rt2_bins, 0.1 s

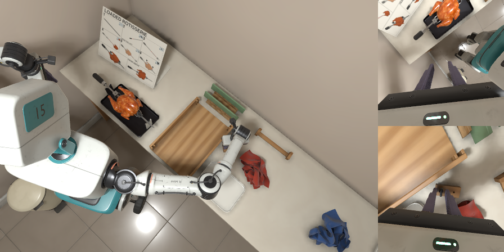R 409 -628 44, 0 0 -100, 42 -91 0, 27. L 311 206 348, 9 0 -100, -76 -64 -7, 46. Base. Camera 14 -418 1286, 33 3 -94, 32 -94 9

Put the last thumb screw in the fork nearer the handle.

0 128 128 128 128 128 128 255 128 128 128 128 128 128 163 128 128 128
